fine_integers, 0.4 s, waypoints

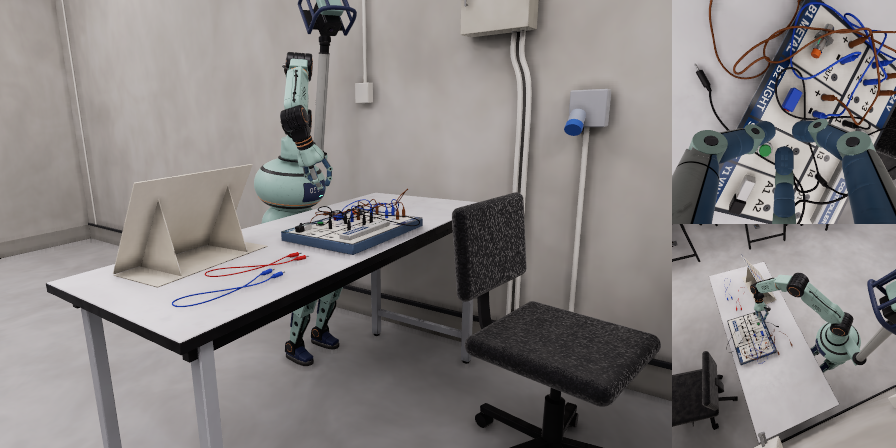R 404 -350 919, 8 39 -92, 100 1 9, 19, tips 0 -18 146, 15 9 147, -15 9 146. Base. Camera 1503 -1619 1174, -62 75 -23, 78 63 -3
40411,-35023,91922,-20108,-20619,-5091,1879,0,-1768,14642,1502,872,14667,-1469,883,14645,0,0,0

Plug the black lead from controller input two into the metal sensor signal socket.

33754,-35337,89209,-21524,-16147,41,1903,0,-1770,14640,1573,886,14663,-1507,907,14611,-20,2,0
